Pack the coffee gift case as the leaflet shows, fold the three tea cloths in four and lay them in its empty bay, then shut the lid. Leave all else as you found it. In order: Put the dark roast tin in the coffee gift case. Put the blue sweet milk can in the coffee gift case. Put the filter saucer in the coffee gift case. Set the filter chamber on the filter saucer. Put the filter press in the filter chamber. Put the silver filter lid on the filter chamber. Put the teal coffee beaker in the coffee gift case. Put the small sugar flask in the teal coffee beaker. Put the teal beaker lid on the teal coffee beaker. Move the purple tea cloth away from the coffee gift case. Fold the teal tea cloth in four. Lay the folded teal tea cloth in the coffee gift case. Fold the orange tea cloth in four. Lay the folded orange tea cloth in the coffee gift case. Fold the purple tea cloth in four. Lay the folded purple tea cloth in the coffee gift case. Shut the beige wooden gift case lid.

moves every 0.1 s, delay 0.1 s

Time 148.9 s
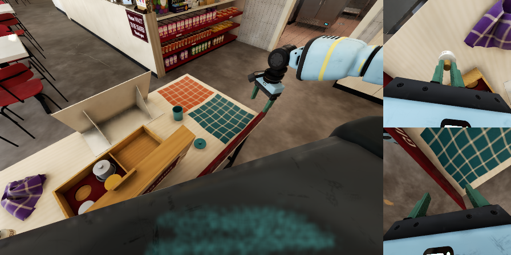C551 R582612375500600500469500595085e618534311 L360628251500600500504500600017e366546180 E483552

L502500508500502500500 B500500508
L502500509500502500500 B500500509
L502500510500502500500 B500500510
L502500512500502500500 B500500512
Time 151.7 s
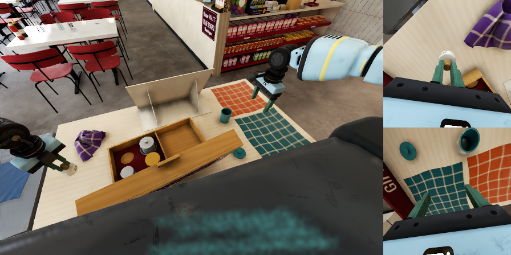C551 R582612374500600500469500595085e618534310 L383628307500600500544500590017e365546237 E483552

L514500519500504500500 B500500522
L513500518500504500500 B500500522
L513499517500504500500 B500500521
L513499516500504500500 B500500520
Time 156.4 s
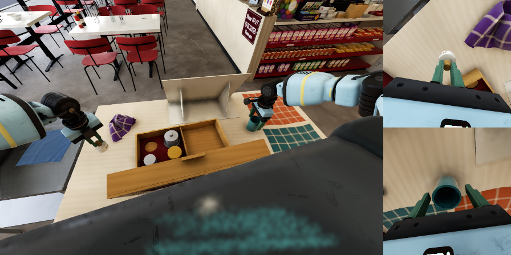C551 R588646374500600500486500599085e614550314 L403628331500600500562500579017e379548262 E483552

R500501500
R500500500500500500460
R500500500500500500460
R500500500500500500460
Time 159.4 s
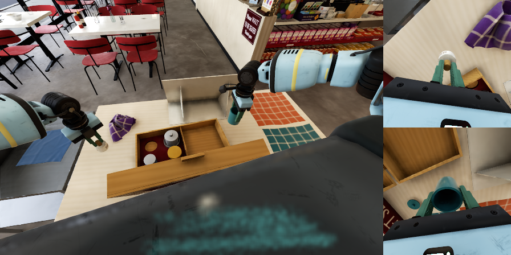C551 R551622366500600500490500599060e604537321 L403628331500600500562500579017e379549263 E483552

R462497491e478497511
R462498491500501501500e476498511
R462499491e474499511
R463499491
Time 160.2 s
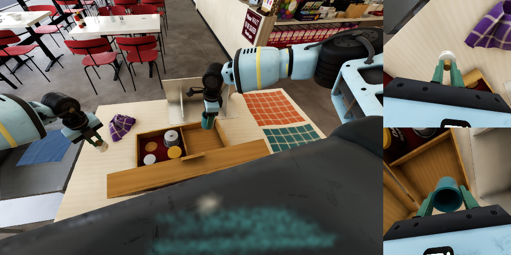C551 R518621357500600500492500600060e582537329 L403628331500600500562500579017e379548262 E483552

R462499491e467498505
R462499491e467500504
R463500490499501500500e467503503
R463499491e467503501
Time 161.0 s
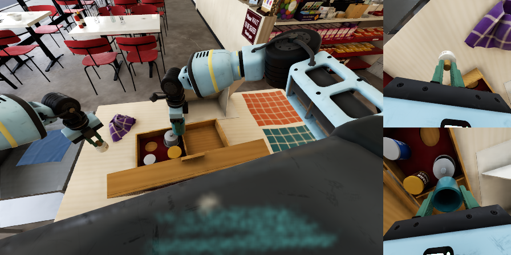C551 R484621349500600499495501600060e552539330 L403628331500600500562500579017e379548262 E483552

R462500491e465505493
R463502490500501500500
R462500491
R463501491500501501500
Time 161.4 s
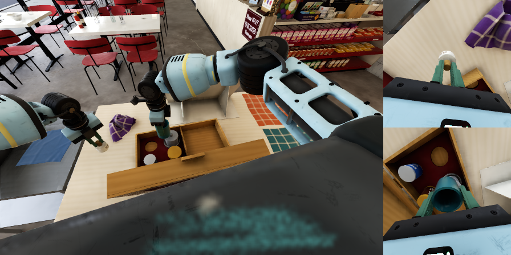C551 R468621345500600499496501600060e536542327 L403628331500600500562500579017e379548262 E483552

R469509492
R475516494500501500500
R484520496
R491521497e487512492
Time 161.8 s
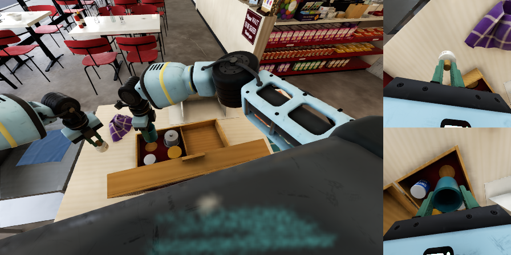C551 R455626342500600499497501600060e525549321 L403628331500600500562500579017e379548262 E483552

R496519499
R499516500501501500500
R500513500
R500509500
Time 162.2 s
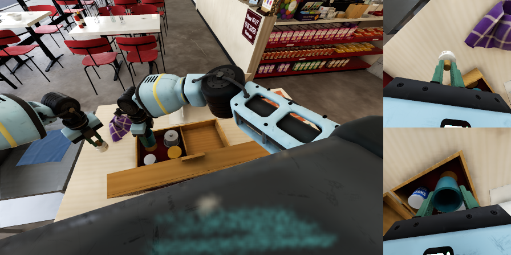C551 R453634342500600500498500600060e522553319 L403628331500600500562500579017e379548263 E483552

hold
hold
hold
R500502500
R500505501
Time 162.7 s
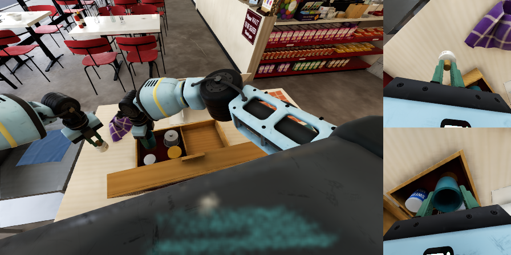C551 R453636342500600500498500600060e522554319 L403628331500600500562500579017e379548263 E483552

R500507502
R499508502
R499507502
R499505501
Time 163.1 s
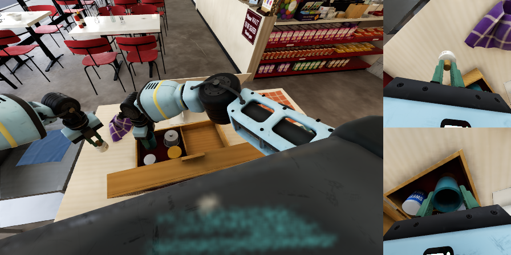C551 R453639342500600500498500600060e520557318 L403628331500600500562500579017e379548262 E483552

R500503501
hold
hold
hold
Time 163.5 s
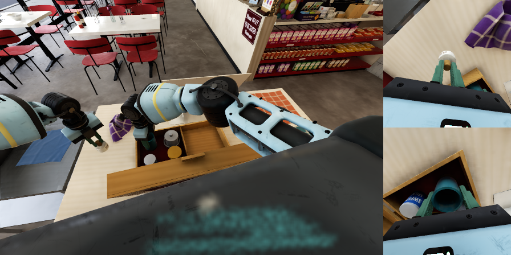C551 R453640343500600500498500600060e520558317 L403628331500600500562500579017e379548262 E483552

R500499500
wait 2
R500502500
R499504500
R499506500
R499506500
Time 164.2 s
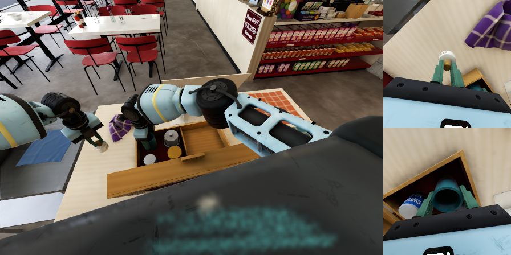C551 R453642343500600500498500600060e520559317 L403628331500600500562500579017e379548262 E483552

R500507499
R500506499
R500503500
hold
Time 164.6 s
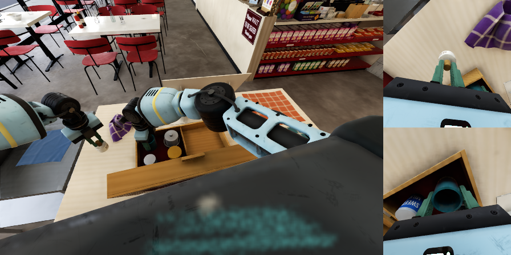C551 R453644343500600500498500600060e519561316 L403628331500600500562500579017e379548262 E483552

hold
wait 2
R500500500500500500513
hold
hold
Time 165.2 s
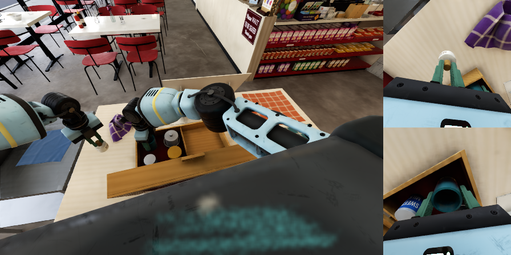C551 R452644343500600500498500600073e519561316 L403628331500600500562500579017e379548263 E483552

hold
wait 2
R501493500
R501484500
R501475500e506480508
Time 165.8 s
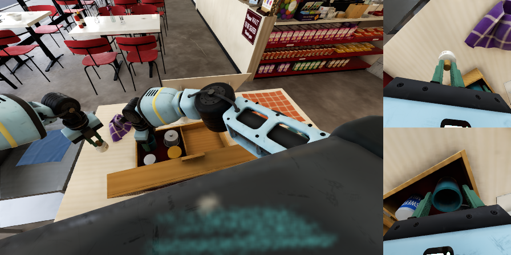C551 R453642343500600500498500600073e520558317 L403628331500600500562500579017e379548263 E483552

R504470500e509476510
R515467502e522473516
R528469502e534472519
R540476504499499500500e543475520
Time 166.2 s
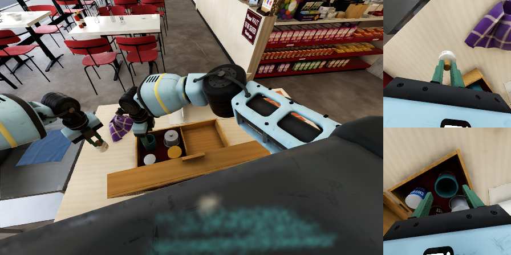C551 R457629343500600500498500600073e530547324 L403628331500600500562500579017e379548263 E483552

R547483505499498500500e548479518
R550490505499498500500e550484515
R550490506500498500495e549485511
R551493506500497499500e549488507
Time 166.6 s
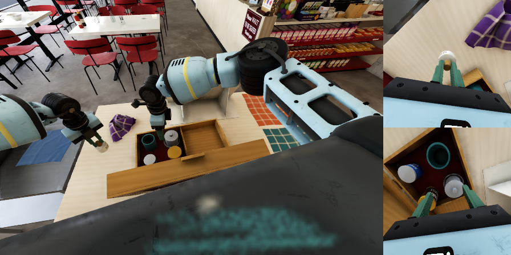C551 R477622345499600500496500600073e551538330 L403628331500600500562500579017e379548262 E483552

R552496506500497499493e548491503
R552496506500497500500e548491500
R551495507500497500496e548492497
R551497506499498500500e546495495
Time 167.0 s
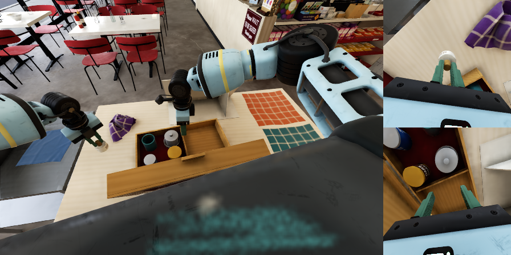C551 R500620348500600500491500600060e572535331 L403628331500600500562500579017e379549263 E483552

R551496506500498500497e546495492
R552496507500497499500e545496489
R551496506500497499496e543497486
R551496505500497500500e543498483
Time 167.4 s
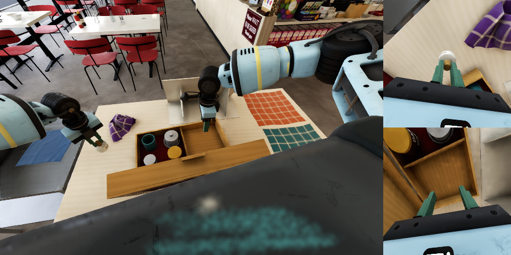C551 R523618350500600500487500599053e592533326 L403628331500600500562500579017e379548262 E483552

R551499502500497500496e543500481
R551503497e541503479
R551505494500498499496e541505476
R550505492500497500500
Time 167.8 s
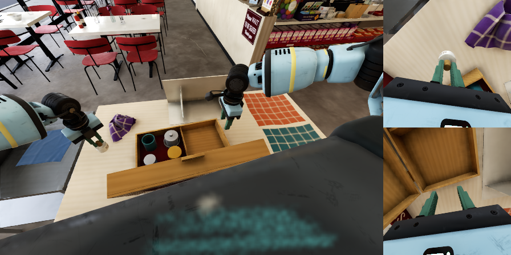C551 R545618350500600500484500599045e611534316 L403628331500600500562500579017e379548263 E483552

R551508490499497500497e540515470
R551507491500497500500
R549508489500497499496
R540513480
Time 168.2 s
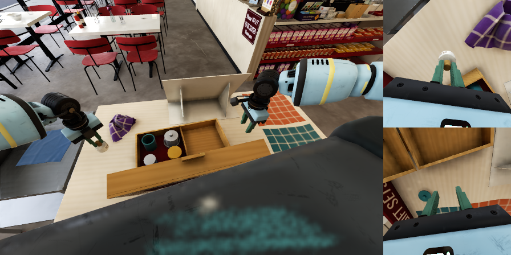C551 R568621346499600499479500598038e628539302 L403628331500600500562500579017e379548262 E483552

R530521470500498500500
R523525463500497500500
R519525462500497500500
R515522466500498500500
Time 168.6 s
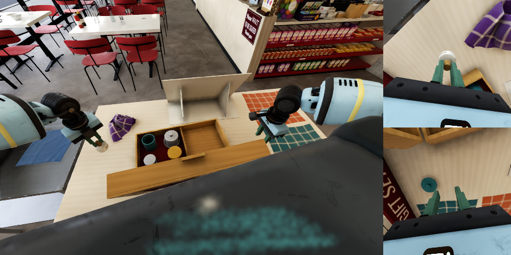C551 R580630332500600500475500597038e637545288 L403628331500600500562500579017e379548262 E483552

R513518472500498499500
R510514480
R507510485
R503505493
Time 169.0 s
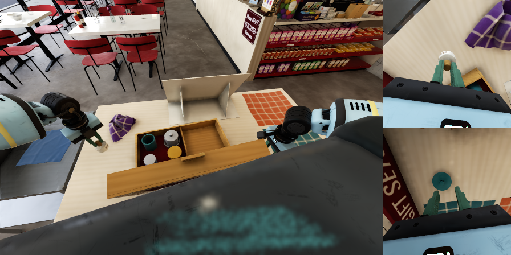C551 R585638321500600500473501596038e641547281 L403628331500600500562500579017e379548262 E483552

hold
R500500500
hold
hold
L503499501
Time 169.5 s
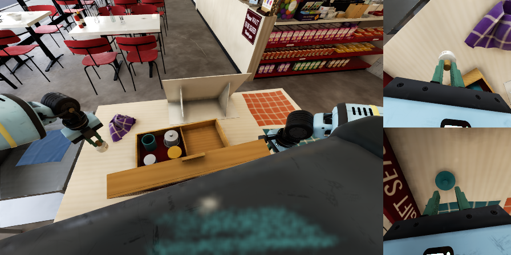C551 R586638320500600499473501596038e641547280 L403628331500600500562500579017e379548262 E483552

L506498501500499500500
L510496502500498500500
L513495503500497500500
L516494504500497500500
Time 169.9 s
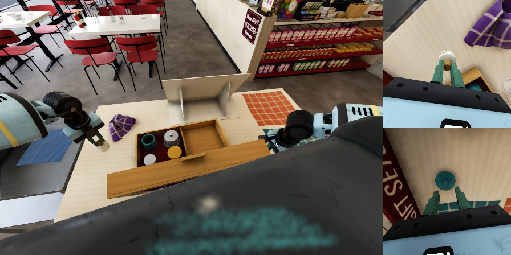C551 R586638320500600499473501596038e641547280 L406627332500600500560500580017e380548264 E483552

L519493504500496500500
L523492505500495500500
L526492506500495500500
L528492506500495500500
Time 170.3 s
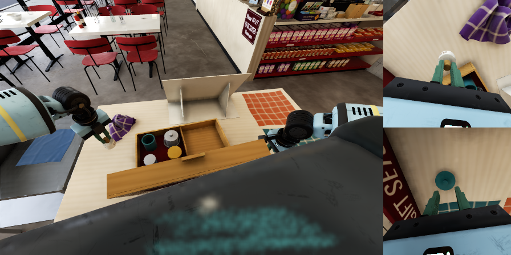C551 R586638320500600499473501596038e641547280 L415624334500600500555500584017e384547268 E483552

L529492506500494500500
L529494507500494499500
L529498507500494499500
L529501506500495500500
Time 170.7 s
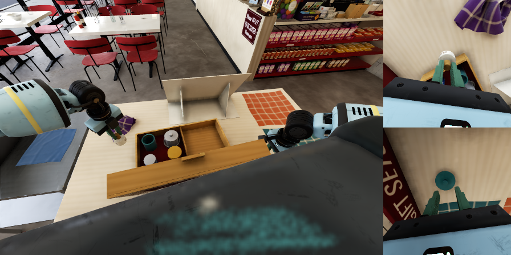C551 R586638320500600499473501596038e641547280 L428621337500600500547500588017e390546274 E483552

L529501507500495500500e519498514
L529500507500494500500
L528500507501494500500
L525502505501495500500
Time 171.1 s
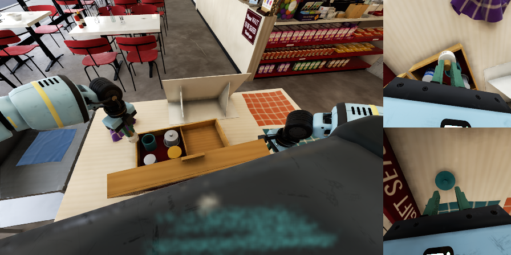C551 R586638320500600500473501596038e641547281 L440622340500600500540500592017e398547280 E483552

L522500505500496500500
L519500505500497500500
L515501504500497500500
L510501502
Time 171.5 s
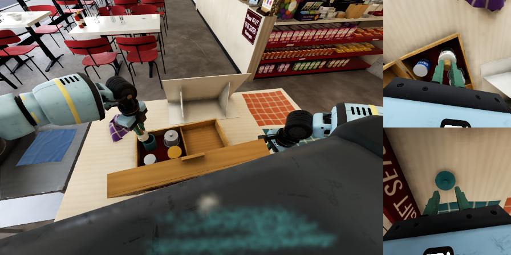C551 R586638320500600499473501596038e641547281 L450622342500600500534500594017e404547284 E483552

L508500501500499499500
hold
hold
hold
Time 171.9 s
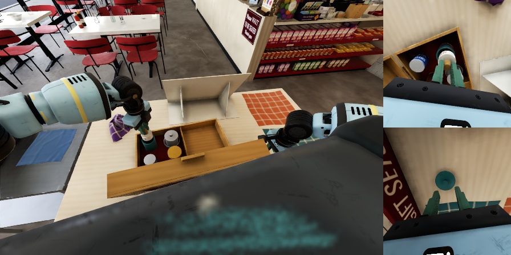C551 R586638320500600499473501596038e641547281 L452622343500600500532500595017e405548285 E483552

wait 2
L500501500
L500503499
L500505499
L499506498
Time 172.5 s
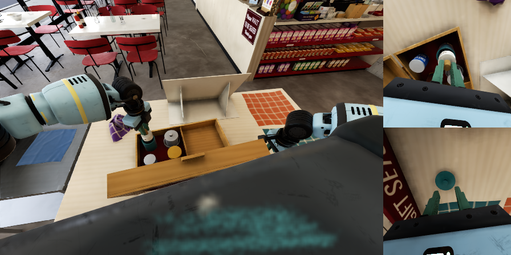C551 R586638320500600499473501596038e641547281 L452624342500600500532500595017e405548285 E483552

L499505498
L500504499
hold
hold
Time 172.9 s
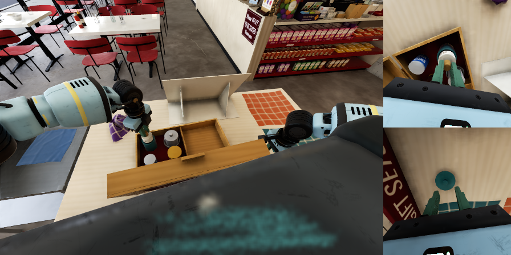C551 R586638320500600499473501596038e641547281 L452625342500600500532500595017e405549284 E483552

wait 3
L500501499
L499503499
L499505499
L500506500
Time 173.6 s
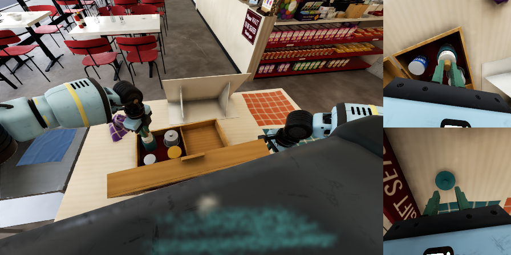C551 R586638320500600499473501596038e641547281 L452626341500600500532500595017e405550284 E483552

L500508500
L500510500
L500512500
L500512500
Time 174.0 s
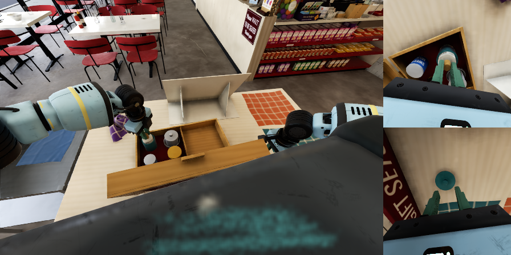C551 R586638320500600499473501596038e641547281 L452631341500600500532500595017e406552284 E483552

L500511500
L500511500
L500511500
L501512500
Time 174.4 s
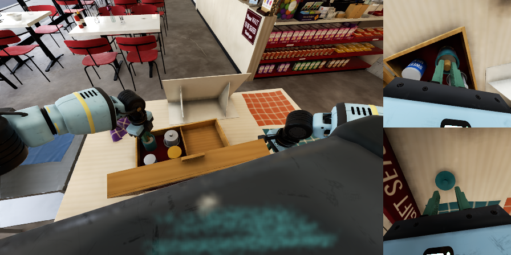C551 R586638320500600499473501596038e641547281 L452636341500600500532500595017e407555284 E483552

L501512500
L500511500
L499508500
L500506500
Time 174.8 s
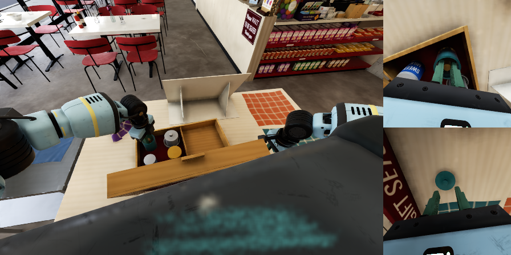C551 R586638320500600499473501596038e641547281 L452641341500600500532500595017e408558284 E483552

L500504500
hold
hold
L500501500500500501510
L500501500500500501505
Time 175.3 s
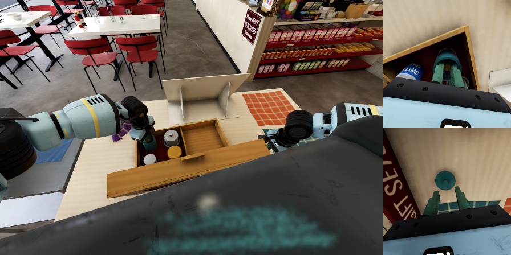C551 R586638320500600499473501596038e641547281 L452641341500600500532500595017e408558285 E483552

hold
hold
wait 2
L500498500
L500496500
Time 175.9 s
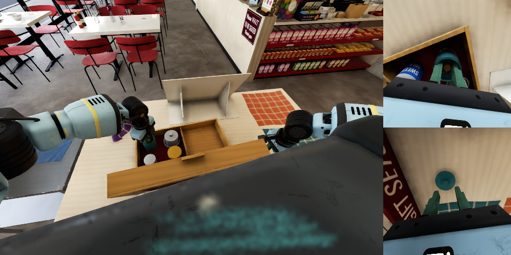C551 R586638320500600499473501596038e641547281 L452642341499600500532500595022e408558285 E483552

L500494500
L500491500
L500488500
L500485500
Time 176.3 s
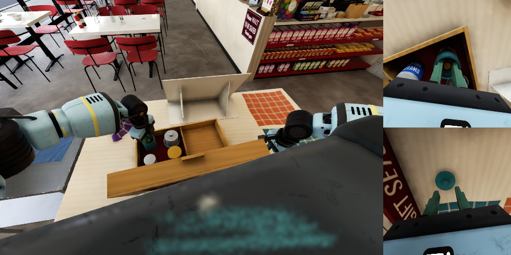C551 R586638320500600499473501596038e641547281 L452638341500600500532500595022e408556285 E483552

L500483500
L500481500
L500480500
L500482500
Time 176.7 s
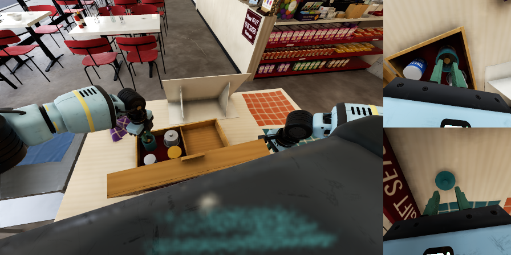C551 R586638320500600499473501596038e641547281 L452630341499600500532500595022e406552284 E483552

L500485500
L499487500
L500490500
L500493500
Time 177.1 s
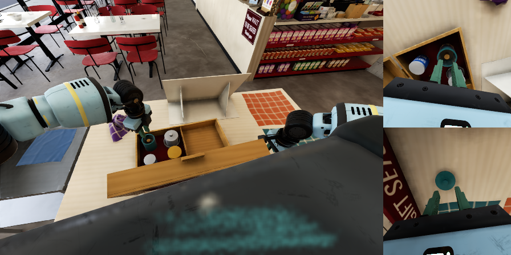C551 R586638320500600499473501596038e641547281 L452624341499600500532500595022e405549284 E483552

L500496500
L500498500
hold
hold
